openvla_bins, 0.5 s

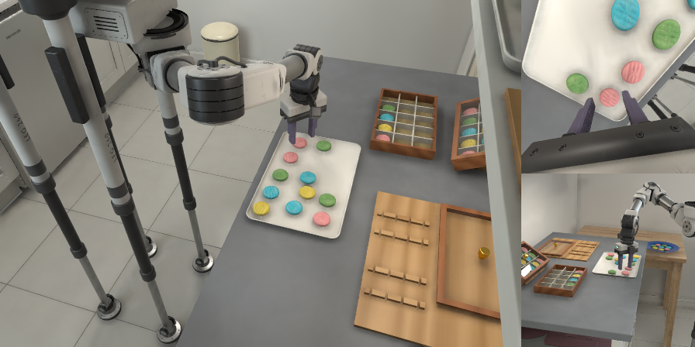R 111 -102 1135, 3 72 70, -89 34 -31, 49. Base. Camera 758, -2 -72 -69

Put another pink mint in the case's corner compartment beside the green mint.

127 132 132 128 128 130 114 128 128 128
